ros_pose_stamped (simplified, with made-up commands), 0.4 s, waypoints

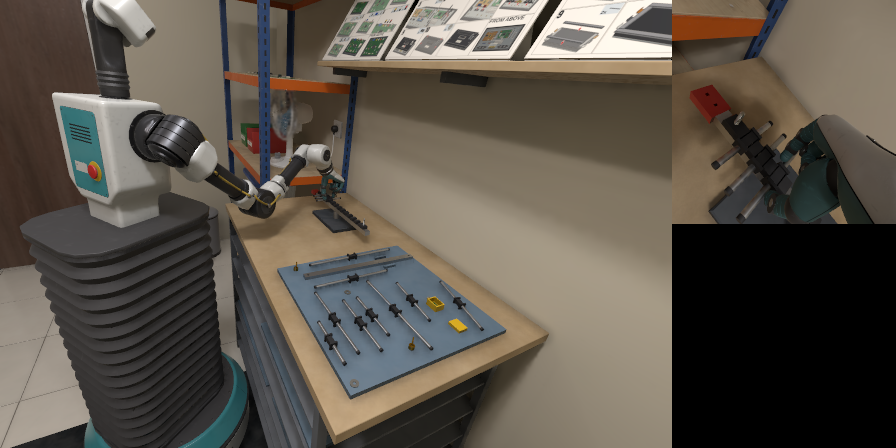R 653 -277 81, 0 4 -100, 97 -25 -1, 24, tips 15 20 124, 15 73 125, 7 45 63, -10 43 57, -22 42 51. Base. Camera -477 -846 542, 82 38 -42, 46 -89 9
pose: {position: {x: 0.6530, y: -0.2774, z: 0.0810}, orientation: {x: -0.790, y: -0.613, z: -0.011, w: 0.017}}
gripper: {position: 0.0239}
thumb: {thumb_x: 0.0148, thumb_y: 0.0198, thumb_z: 0.1241}
index: {index_x: 0.0148, index_y: 0.0726, index_z: 0.1254}
middle: {middle_x: 0.0067, middle_y: 0.0448, middle_z: 0.0632}
ring: {ring_x: -0.0100, ring_y: 0.0428, ring_z: 0.0567}
little: {little_x: -0.0218, little_y: 0.0415, little_z: 0.0513}
base: {forward: 0.0000, left: 0.0000, turn_left: 0.000}

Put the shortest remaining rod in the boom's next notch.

pose: {position: {x: 0.6531, y: -0.2769, z: 0.0916}, orientation: {x: -0.789, y: -0.613, z: -0.011, w: 0.017}}
gripper: {position: 0.0273}
thumb: {thumb_x: 0.0148, thumb_y: 0.0178, thumb_z: 0.1241}
index: {index_x: 0.0149, index_y: 0.0762, index_z: 0.1254}
middle: {middle_x: 0.0067, middle_y: 0.0433, middle_z: 0.0740}
ring: {ring_x: -0.0100, ring_y: 0.0417, ring_z: 0.0638}
little: {little_x: -0.0217, little_y: 0.0397, little_z: 0.0567}
base: {forward: 0.0001, left: 0.0001, turn_left: 0.000}
